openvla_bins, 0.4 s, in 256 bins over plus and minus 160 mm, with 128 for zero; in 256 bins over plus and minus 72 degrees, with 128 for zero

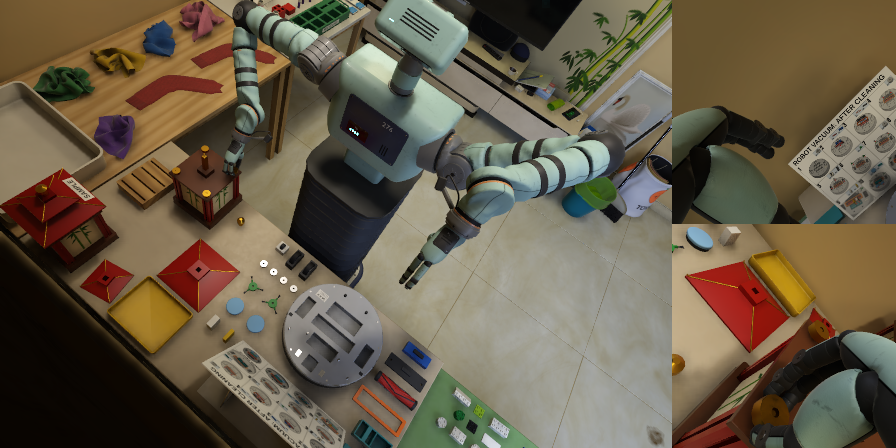R -346 -184 1345, -21 49 85, -50 69 -52, 18, tips 13 23 104, 20 53 105, 5 54 105. L 164 82 797, -23 49 84, 59 -62 52, 81, tips 13 10 103, 18 -89 104, 3 -90 105. Base. Camera 1320, 22 -48 -85

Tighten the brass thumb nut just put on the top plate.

128 127 128 116 156 177 10 128 128 128 128 128 128 128 128 128 128 128 128 128 128 128 255 128 128 128 128 128 128 128 128 128 128 128 128
